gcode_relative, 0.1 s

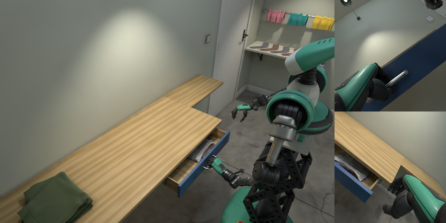R 347 -157 922, 12 12 -98, 98 12 14, 37, tips 15 21 124, 21 73 126, 4 73 125, -12 73 122, -27 75 109. L 361 204 771, 80 -20 -56, -54 15 -83, 0, tips 15 -38 124, 18 -47 123, 7 -45 62, -10 -43 55, -22 -42 50. Base. Camera -80 1282 1924, 49 -67 -56, -80 -60 1

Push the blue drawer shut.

T1 G91 G1 X0.0 Y0.0 Z0.0 A0.0 B0.0 C0.0 S37.3
T2 G91 G1 X8.8 Y-0.7 Z-0.8
